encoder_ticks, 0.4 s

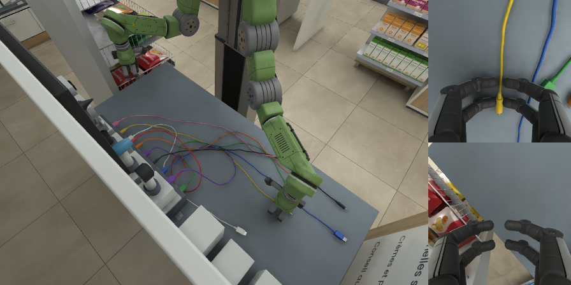R joints 9 -24 27 110 118 150 49, 350 -242 72, 0 0 -100, 50 86 0, 15, tips 19 -16 130, 18 16 130, -18 16 131, -18 -16 131. L joints 62 14 16 64 142 115 87, 298 607 -3, 0 0 -100, -99 -13 0, 7, tips 18 12 131, 18 -11 131, -18 -12 131, -18 13 131. Torso joints 827. Base. Camera 632 613 821, -35 -38 -85, -74 68 1
2153,1776,2359,3300,3392,3753,2609,15,19,-16,130,18,16,130,-18,16,131,-18,-16,131,2754,2205,2235,2774,3664,3355,3042,7,18,12,131,18,-11,131,-18,-12,131,-18,13,131,827,0,0,2048

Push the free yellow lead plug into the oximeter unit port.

2152,1776,2360,3300,3391,3755,2609,15,19,-16,130,18,15,130,-18,16,131,-18,-16,131,2754,2205,2234,2773,3666,3353,3043,0,18,6,130,18,-3,130,-18,-13,132,-18,14,131,827,0,0,2048
